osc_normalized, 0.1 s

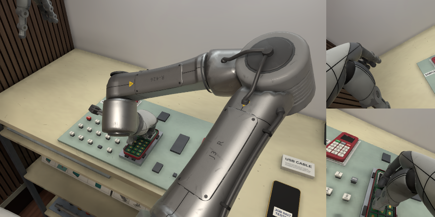R 525 -58 43, 9 18 -98, 96 -29 3, 0, tips 18 39 123, 19 62 124, 7 47 80, -11 43 71. L 595 263 323, 0 0 -100, -100 0 0, 104, tips 9 10 133, 25 -112 135, 7 -113 135, -11 -113 131. Camera 25 -299 628, 73 23 -65, 32 -95 2

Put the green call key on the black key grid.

[-0.009, 0.001, 0.000, -0.027, 0.056, 0.016, 1.00, 0.000, 0.000, 0.000, 0.000, 0.000, 0.000, 0.000, 0.000, 0.000, 0.000, 0.000, 0.000, 0.000, 0.000, 0.000, 0.000, 0.000, 0.000, -1.00, 0.000, 0.000, 0.000, 0.000, 0.000, 0.000, 0.000, 0.000, 0.000, 0.000, 0.000, 0.000]
